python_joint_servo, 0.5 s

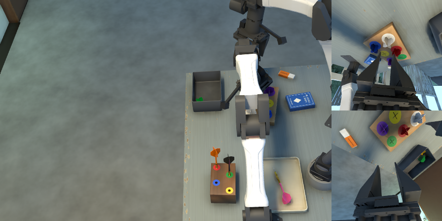R joints 2 22 72 83 79 6, 395 -251 150, 5 20 -98, 6 98 20, 40. L joints 53 44 50 74 72 -55, 330 -92 91, -13 -33 -93, 94 -34 -1, 30. Camera -246 841 1323, 49 -45 -75, -77 -62 -13
right.servo_j([0.033, 0.379, 1.264, 1.440, 1.373, 0.100])
right.gripper.move(0.040)
left.servo_j([0.931, 0.763, 0.877, 1.299, 1.263, -0.957])
left.gripper.move(0.030)

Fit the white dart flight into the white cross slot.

left.servo_j([0.930, 0.780, 0.792, 1.369, 1.263, -0.958])
